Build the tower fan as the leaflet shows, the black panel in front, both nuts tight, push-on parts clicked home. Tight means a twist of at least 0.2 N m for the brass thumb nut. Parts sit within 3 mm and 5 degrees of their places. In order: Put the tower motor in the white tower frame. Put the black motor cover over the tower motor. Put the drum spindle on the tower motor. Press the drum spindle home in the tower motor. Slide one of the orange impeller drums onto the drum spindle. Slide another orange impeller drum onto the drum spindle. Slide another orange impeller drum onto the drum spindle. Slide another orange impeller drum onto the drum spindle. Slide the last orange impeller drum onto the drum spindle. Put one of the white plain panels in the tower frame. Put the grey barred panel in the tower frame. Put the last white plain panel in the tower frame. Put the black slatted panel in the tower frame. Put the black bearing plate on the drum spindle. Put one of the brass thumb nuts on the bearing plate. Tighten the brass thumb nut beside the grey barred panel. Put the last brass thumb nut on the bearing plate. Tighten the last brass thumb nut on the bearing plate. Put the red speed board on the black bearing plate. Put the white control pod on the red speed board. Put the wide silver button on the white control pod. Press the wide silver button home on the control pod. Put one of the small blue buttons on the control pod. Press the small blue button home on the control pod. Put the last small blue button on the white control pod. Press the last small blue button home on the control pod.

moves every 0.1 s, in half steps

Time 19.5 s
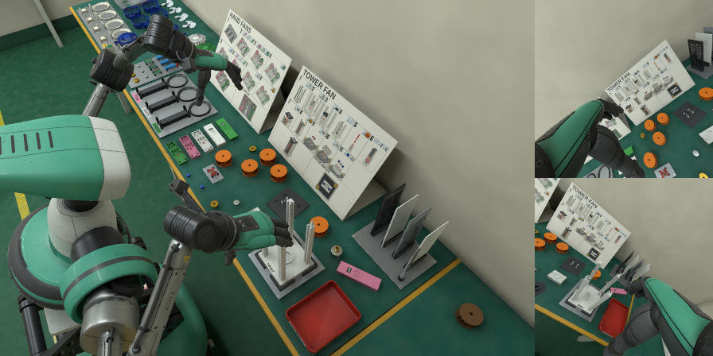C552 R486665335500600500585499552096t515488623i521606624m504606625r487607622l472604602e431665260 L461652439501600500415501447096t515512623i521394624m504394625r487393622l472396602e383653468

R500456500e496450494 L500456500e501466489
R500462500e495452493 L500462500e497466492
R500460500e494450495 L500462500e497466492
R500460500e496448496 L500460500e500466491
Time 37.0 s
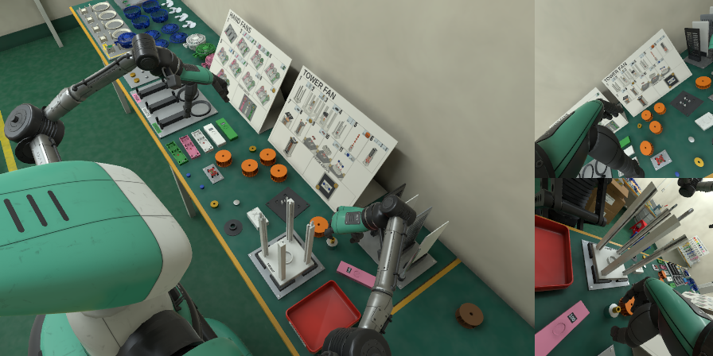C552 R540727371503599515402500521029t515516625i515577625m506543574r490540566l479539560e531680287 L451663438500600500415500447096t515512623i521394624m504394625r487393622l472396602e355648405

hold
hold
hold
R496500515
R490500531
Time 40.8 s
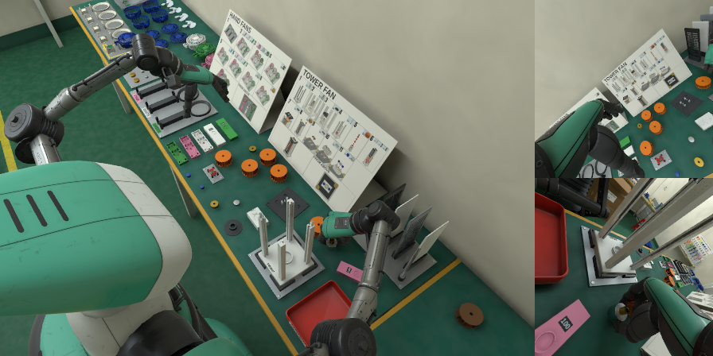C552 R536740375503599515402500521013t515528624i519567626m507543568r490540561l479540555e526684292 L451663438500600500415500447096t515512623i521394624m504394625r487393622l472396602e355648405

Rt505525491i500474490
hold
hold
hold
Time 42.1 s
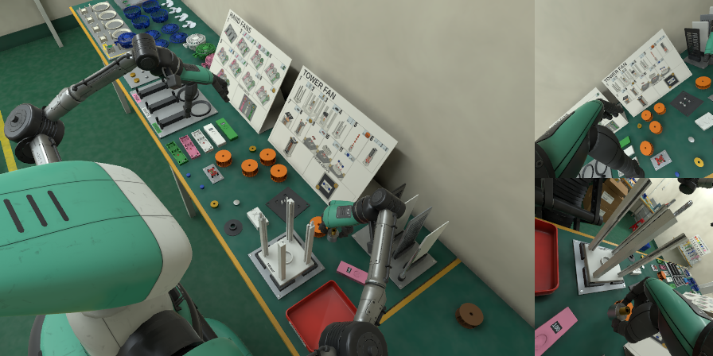C552 R536724375504599514403500523013t518527624i515567625m507543568r490540561l479540555e530679289 L451663438500600500415500447096t515512623i521394624m504394625r487393622l472396602e355648405

R489396504502516501500
R485396505500518500500
R482394506499520502500
R482394506499522502500
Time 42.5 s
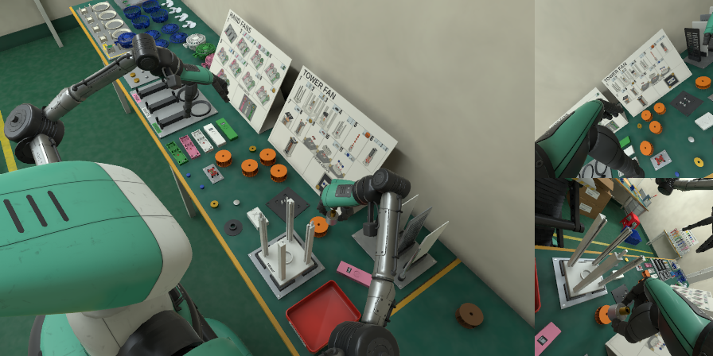C552 R533701376505599514406500535013t518527624i515567625m507543568r490540561l479540555e533674287 L451663438500600500415500447096t515512623i521394624m504394625r487393622l472396602e355648405

R485394505500522500500e513460500
R485392505500520500500e510454503
R482392506500520500500e508454509
R478396505500522500500e505456510
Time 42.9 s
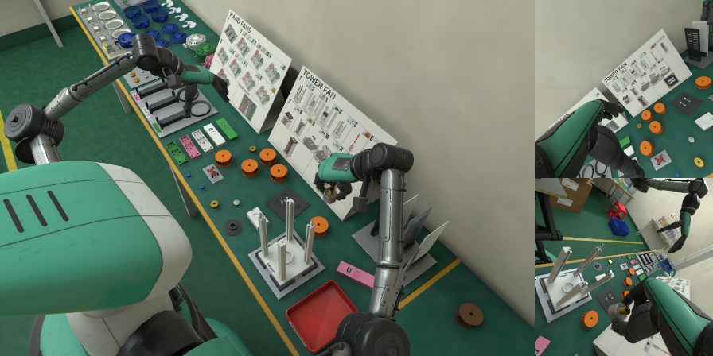C552 R529678377508599513413500550013t518527624i515567625m507543568r490540561l479540555e535664288 L451663438500600500415500447096t515512623i521394624m504394625r487393622l472396602e355648405

R465408494500526500500
R450424481502530501500
R435472466502530501500
R422516452500528500500
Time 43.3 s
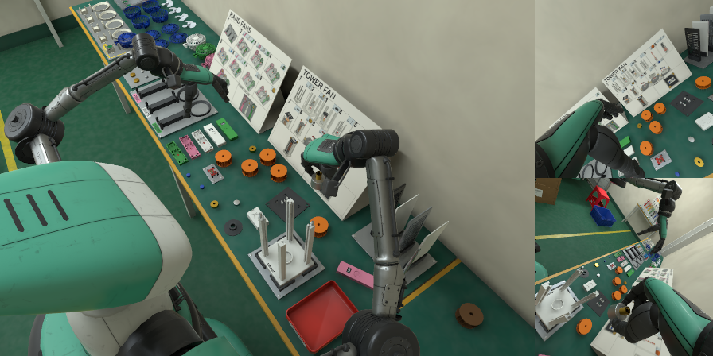C552 R519664374510599512426500567013t518527624i515567625m507543568r490540561l479540555e537661285 L451663438500600500415500447096t515512623i521394624m504394625r487393622l472396602e355648405

R421544448499524502500
R427550453499522502500
R446550465499516502500
R467544477499508502500
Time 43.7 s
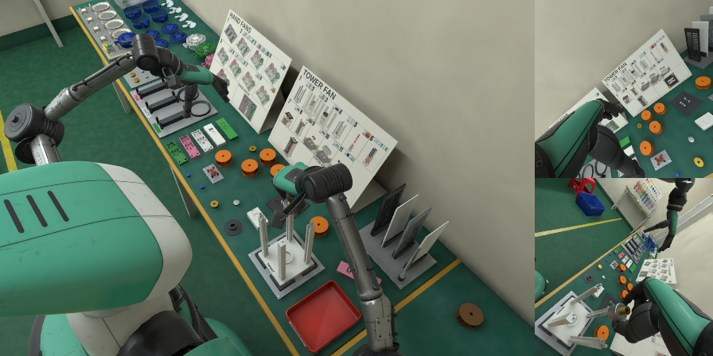C552 R504674364512599510438500578013t518527624i515567625m507543568r490540561l479540555e539668274 L451663438500600500415500447096t515512623i521394624m504394625r487393622l472396602e355648405

R485526490
hold
hold
hold
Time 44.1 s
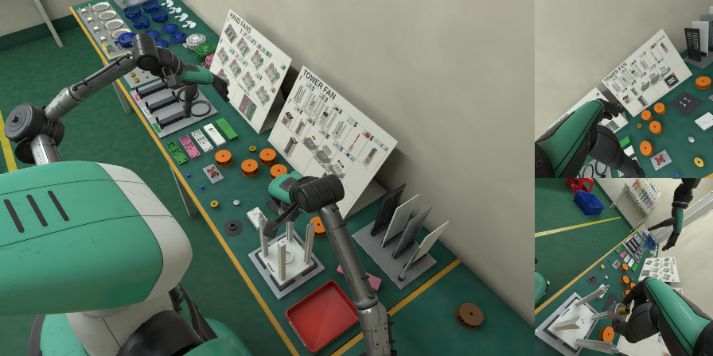C552 R502677363512599509438500579013t518527624i515567625m507543568r490540561l479540555e538670273 L451663438500600500415500447096t515512623i521394624m504394625r487393622l472396602e355648405

hold
R502524501e500506487
R504552501
R504576501
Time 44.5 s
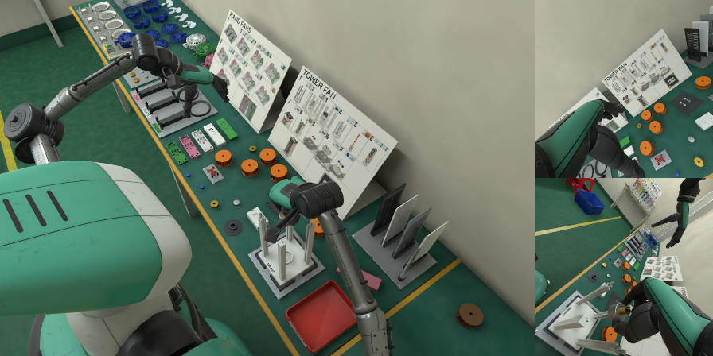C552 R503685363512599509438500579013t518527624i515567625m507543568r490540561l479540555e538672271 L451663438500600500415500447096t515512623i521394624m504394625r487393622l472396602e355648405

R502590501
R498596499
R498598499
R500598500
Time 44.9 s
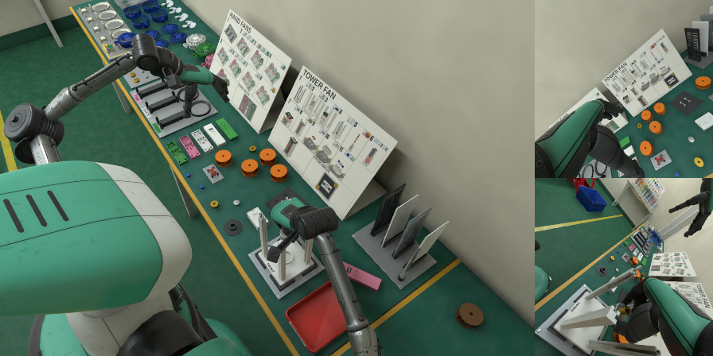C552 R503706363512599509438500579013t518527624i515567625m507543568r490540561l479540555e536681265 L451663438500600500415500447096t515512623i521394624m504394625r487393622l472396602e355648405

R501598498
R501596498
R500588500503502500500
R500568500
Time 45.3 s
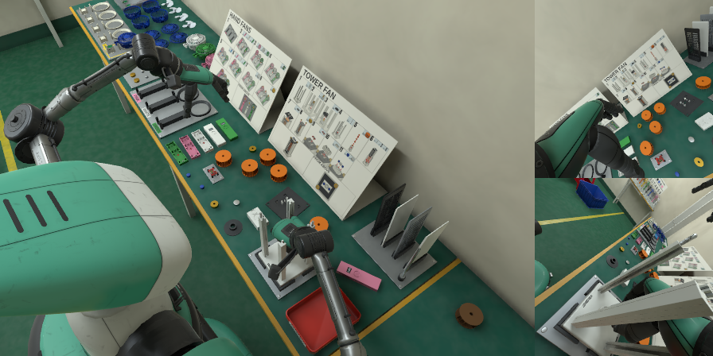C552 R503726363512599510439500579013t519527624i515567625m507543568r490540561l479540555e532688260 L451663438500600500415500447096t515512623i521394624m504394625r487393622l472396602e355648405

R498546499
R500522500500500500500
R500506500
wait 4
R498504499
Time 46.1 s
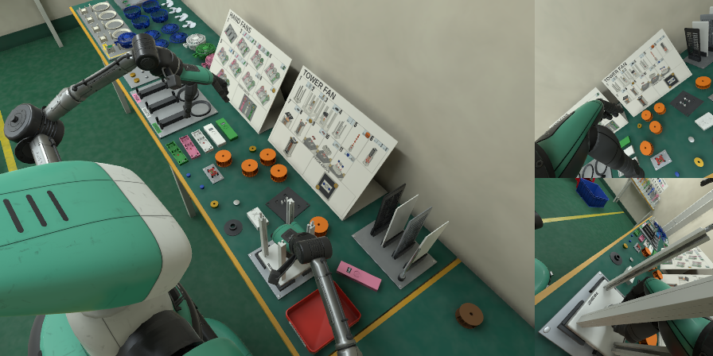C552 R503730363512599510439500579013t519527624i515567625m507543568r490540561l479540555e530690259 L451663438500600500415500447096t515512623i521394624m504394625r487393622l472396602e355648405

R498508499
R500510497
R500510497499498502500
R498512499
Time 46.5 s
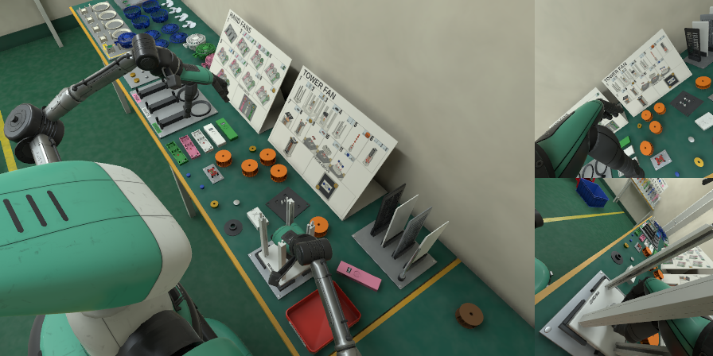C552 R503732363512599510438499579013t518528624i515567625m507543568r490540561l479540555e530691259 L451663438500600500415500447096t515512623i521394624m504394625r487393622l472396602e355648405

R498514499
R498516499
R500514497
R500498500
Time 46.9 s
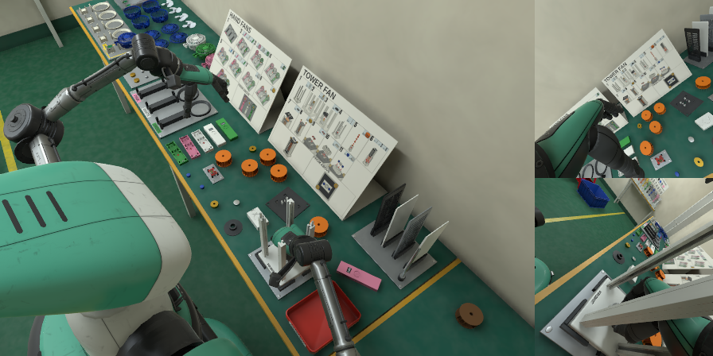C552 R503734363511599510438499578013t518527624i515567625m507543568r490540561l479540555e530691259 L451663438500600500415500447096t515512623i521394624m504394625r487393622l472396602e355648405

R500498500
hold
hold
hold
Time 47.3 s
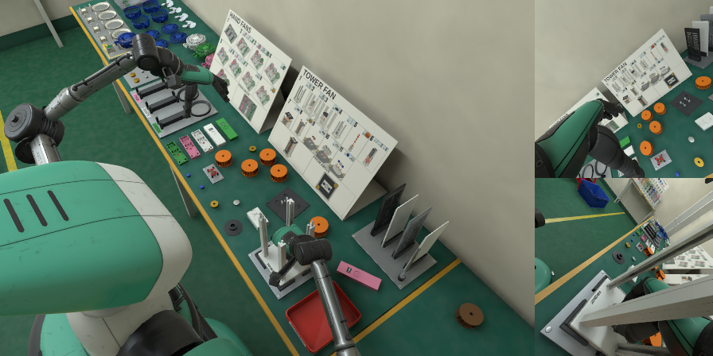C552 R503733363511599509438500579013t518527624i515567625m507543568r490540561l479540555e530691259 L451663438500600500415500447096t515512623i521394624m504394625r487393622l472396602e355648405

hold
hold
R501504498
R501510498
R501514498
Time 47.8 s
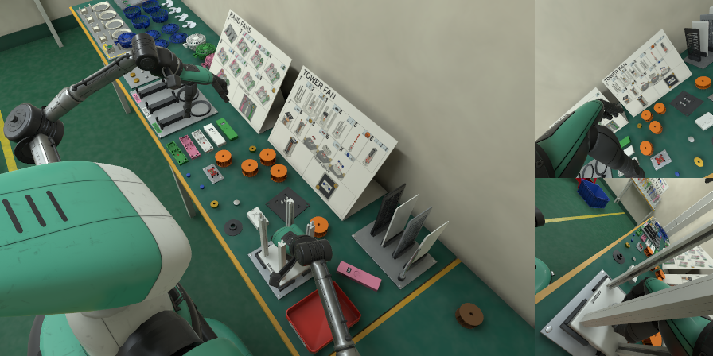C552 R503733363511599510438499578013t518527624i515567625m507543568r490540561l479540555e530691259 L451663438500600500415500447096t515512623i521394624m504394625r487393622l472396602e355648405

R501518498498502499500
R500522500
R500526500
R501528498
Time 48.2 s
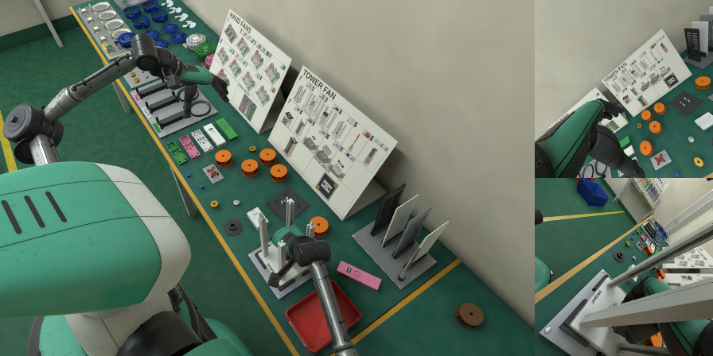C552 R503734363512599510439499579013t518526624i515566625m507543568r490540561l479540555e529692259 L451663438500600500415500447096t515512623i521394624m504394625r487393622l472396602e355648405

R500500500500500500500
R501500498
hold
hold
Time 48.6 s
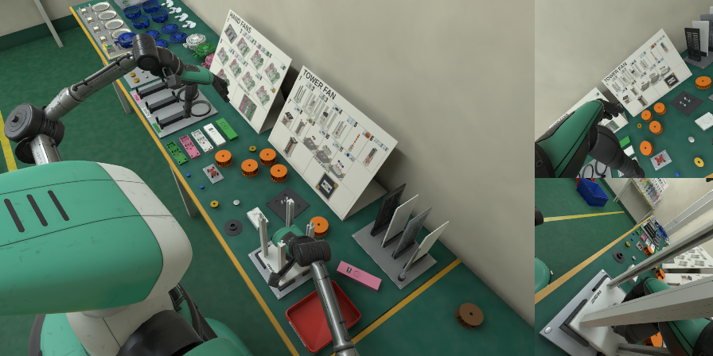C552 R503734363512599510439500579013t518526624i515566625m507543568r490540561l479540555e530692259 L451663438500600500415500447096t515512623i521394624m504394625r487393622l472396602e355648405

hold
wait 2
Li499500500m500507500r500502500
Li497500500m500533494r500520501l501508504
Li495500500m501555473r501552487l503537506
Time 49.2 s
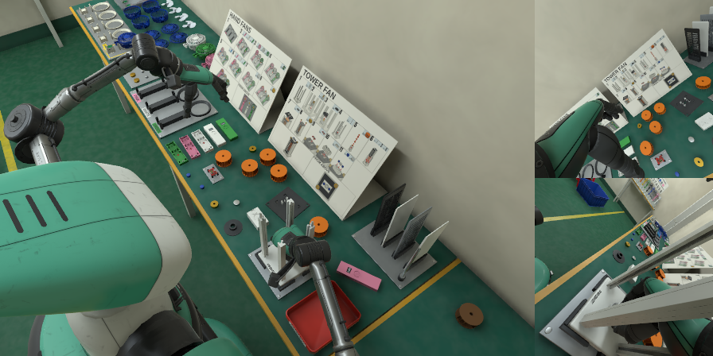C552 R503734363512599510439499579013t518526624i515566625m507543568r490540561l479540555e529692259 L451663438500600500415500447096t515512623i520394624m504407625r488400622l472398603e355648405

Lm502549457r502561457l507561486
Li497500500m502525462r502539448l506551460
Lm501507480r502512463l504524457
Lm500502493r501501489l500503472
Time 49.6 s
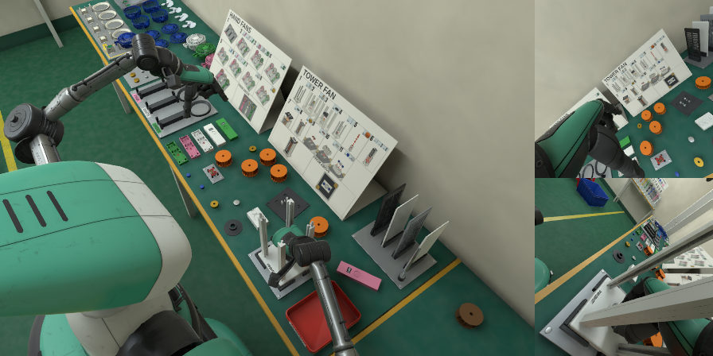C552 R503734363512599510439499579013t518526624i515566625m507543568r490540561l479540555e529692259 L451663438500600500415500447072t515512623i515395624m506456579r490460571l479462571e355648405

Lm500501495r500500498l500500492
R501502498t501520494i503481494 L501504498500502500500t500498501i500507502m500500496r500500497l500499496
R500500497t500507499i501493499 L504522485503514500500t500492501i500512501
R500496497t500499500i500501500 L511540472503528500500t500488501i500515501
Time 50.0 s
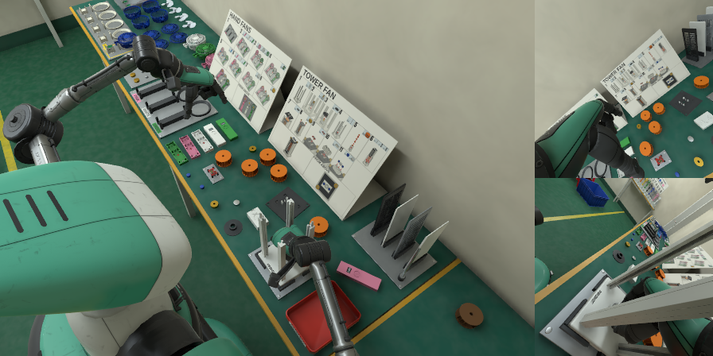C552 R503734363512599510439499579014t518526624i515567625m507543568r490540561l479540555e529692259 L451665437500600501413500451066t515510624i515403626m506456574r490460567l478461560e354648404

Rt500499500i500501500 L511550465503534500500t500487501i500511500
R501492498t500498500i500501500 L513552464504536498500i500511500
R500480500t500498500i500501500 L510552464504536498500i500512500
R500464500t500494500i500504500m500500501r500500501l500500501 L510552464504536498500t500497498i500511500
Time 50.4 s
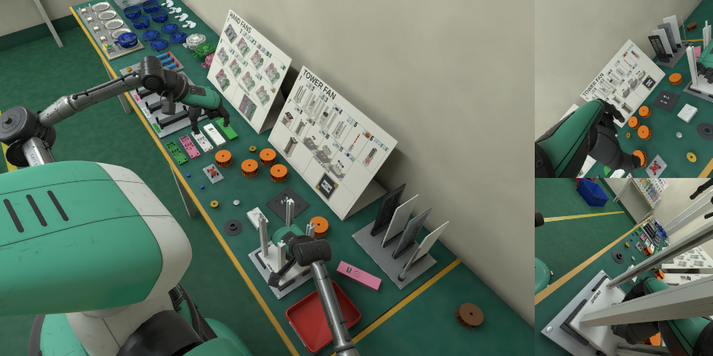C552 R503732363512599510439500579018t518524624i515570626m507543568r490540561l479540555e530691259 L454676429501600503403502475044t515496625i515419626m506456574r490460566l478461560e351647402

R500440500t499492500i501509500m500500502r500500502l500500502 L511552465504538498500t500492499
R500420500t498494500i500506500m500500502r500500503l500499503 L512550468504538498500t500489500i500505500
R500408500i500503500m500500504r500500503 L510550467503536500500t500488500i500504500
R500404500t498499500m500500504l500499502 L510548467503536500500t500489500
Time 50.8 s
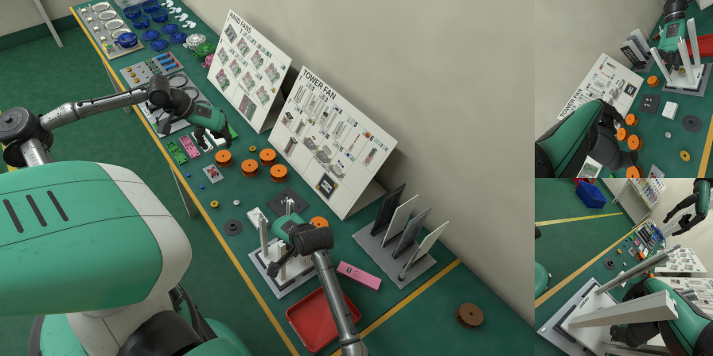C552 R503716363512599510439500579028t516517624i515577626m507543571r490540564l479540558e533686261 L456688422503600506400502503029t515485624i515427626m506457574r490460566l478461560e350648401

R498402499r500500502 L510548467504536498500t500492499i501512498m500500499r500499499l500500499
R498404499l500500501 L510548467504536498500t500501500i500501500m501500500r500499500l500501500
R500404500497500500500 L510550467503538500500t500501500i500499500m500500501
R501404498 L512550468503538500500t499499500i499495500m500500501
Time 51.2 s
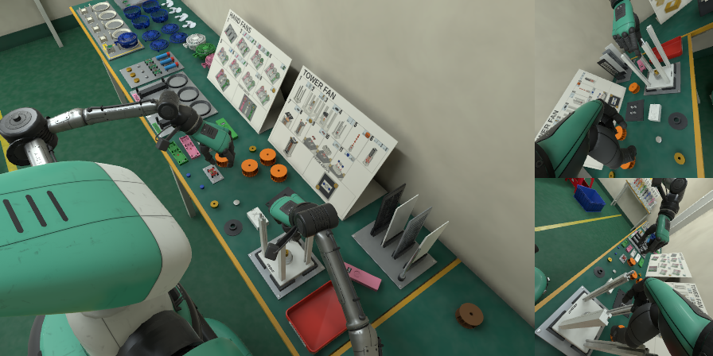C552 R503695363512599510439500579029t515516624i515577626m507543574r490540566l479539559e536679267 L458698414505600507405503531022t515481624i516430625m507457574r490459566l478461560e352649403

R505406494499502502500 L512550468504536498500l501500500
R516414485499506502500 L510548467504536498500t500498500
R540438463500516503500e513466469 L510548464504536498500r500501500
R562464440499524504500 L511550465503536500500
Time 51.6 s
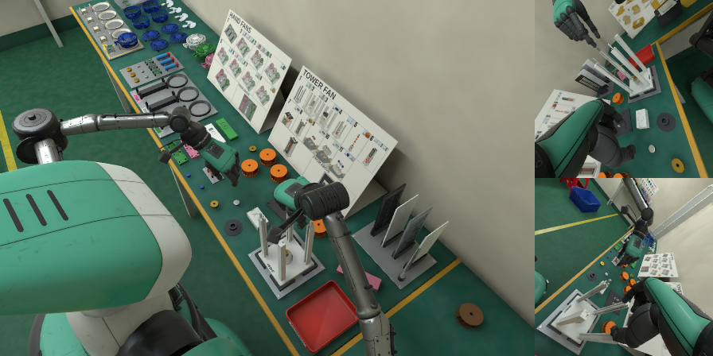C552 R507678359512599509444500583029t515516624i515577626m507543574r490540566l479539559e539671267 L461709407509599508417502555021t515478624i515428625m506457575r490459566l479461560e357653406

R574480429498530506500 L513552464503538500500
R575484427498530506500 L513552464504538498500
R575484427499530504500 L511554465506536500500
R574482429499532504500 L509556465506534500500
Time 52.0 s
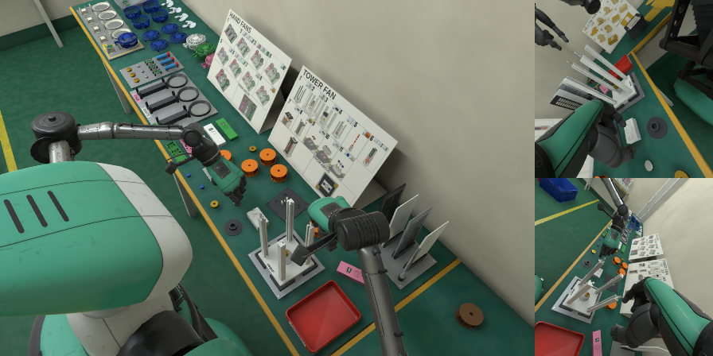C552 R523674343509599506463498593029t515516624i515577626m507543574r490540566l479539559e539668247 L464720400511599509435501576021t515478624i515428625m506457575r490460566l479461560e363658409

R574482429498532506500 L506556474503524500500e528518511
R574482429498532506500 L504552485500514500500
R575484427498532506500 L502530494
R575484427498532506500
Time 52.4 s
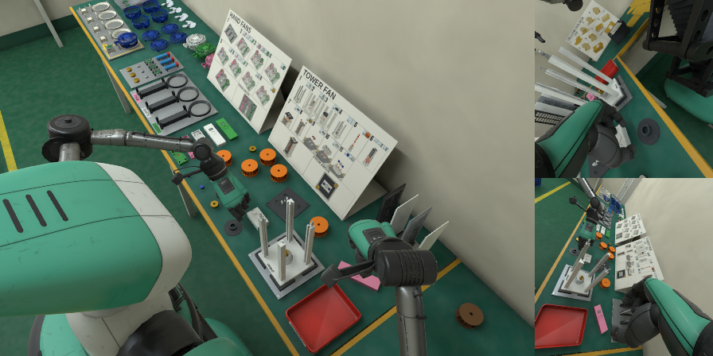C552 R539670327506600503487498599029t515516624i515577626m507543574r490540566l479539559e534662230 L465731396513599508446500584021t515478624i515428625m506457575r490460566l479461560e368662411

R574482429496530505500 L500500500
R574482429496530505500
R575482430499532504500
R575484430499530504500
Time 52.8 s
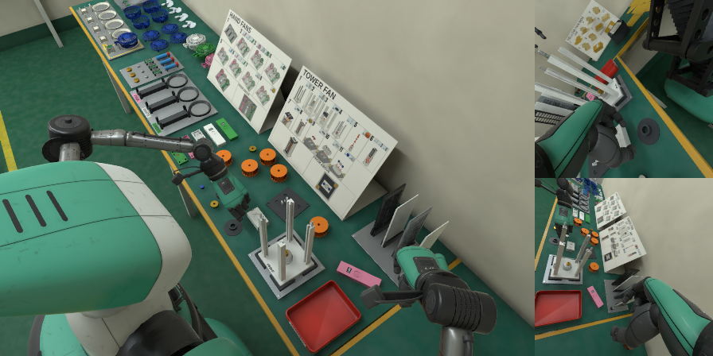C552 R555666312502600501511499599029t515516624i515577626m507543574r490540566l479539559e527655217 L465731396513599508445500584021t515478624i515428625m506457575r490460566l479461560e368662411

R564486437499526504500
R554486446497522503500
R540490463499516502500
R524494478499510502500
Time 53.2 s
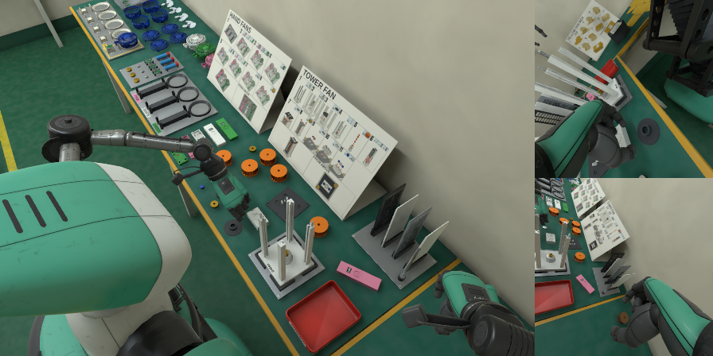C552 R567663300500600500527500596029t515516624i515577626m507543574r490540566l479539559e523650212 L465731396513599508445500584021t515478624i515428625m506457575r490460566l479461560e368662411

R511498491
hold
R498500499
hold
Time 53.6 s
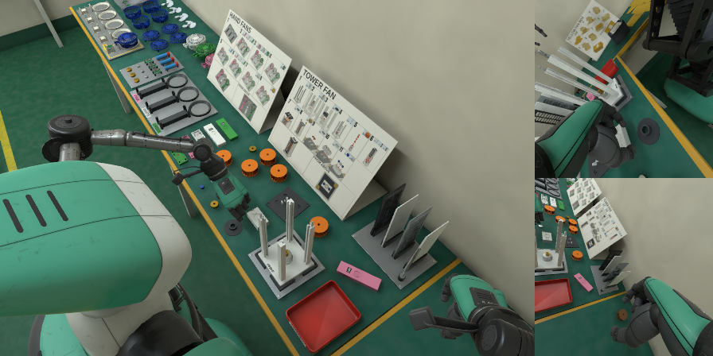C552 R569663299499600500529501596029t515516624i515577626m507543574r490540566l479539559e523649211 L465731396513599508445500584021t515478624i515428625m506457575r490460566l479461560e368662411

hold
L488518487
L478538476
L480546478501502498500
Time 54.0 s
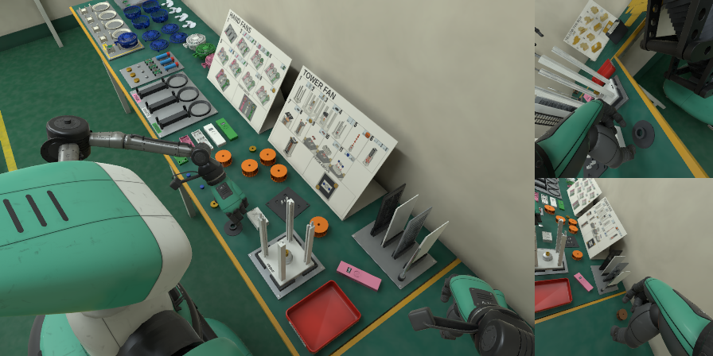C552 R568663299499600500529501596029t515516624i515577626m507543574r490540566l479539559e523649211 L462735393512599508445500584021t515478624i515428625m506457575r490460566l479461560e367662410

L488540487
L495524493500500500500
L498508499
hold
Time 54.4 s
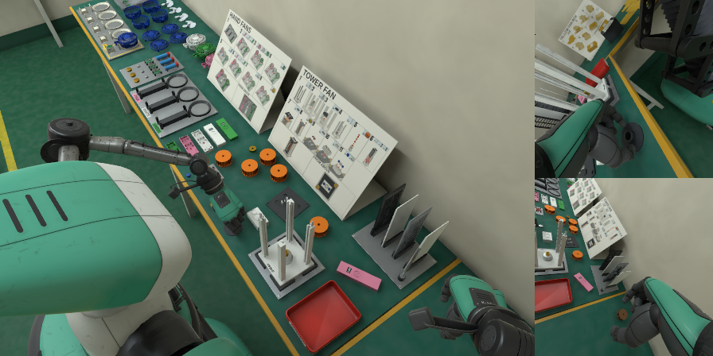C552 R568663299499600500529501596029t515516624i515577626m507543574r490540566l479539559e523649211 L461740391513599508446500584021t515478624i515428625m506457575r490460566l479461560e366664410

hold
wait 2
L500502500
L500506500
L500510500
